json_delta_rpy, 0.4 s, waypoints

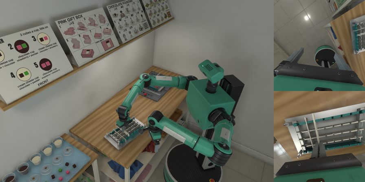R 707 -85 87, -1 -1 -100, -87 -50 1, 3. L 588 276 319, 0 0 -100, 0 -100 0, 110. Base. Camera 916 1061 1329, -21 -78 -59, -97 25 2

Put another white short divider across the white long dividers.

{"right": {"position": {"x": 1.1, "y": 2.0, "z": -3.9}, "rotation": {"roll": 0.1, "pitch": -0.2, "yaw": 0.0}, "grip": 0.00}, "left": {"position": {"x": -0.7, "y": -0.6, "z": 0.7}, "rotation": {"roll": 0.1, "pitch": -0.1, "yaw": 0.0}}, "base": {"forward": -0.1, "left": -0.1, "turn_left": 0.0}}
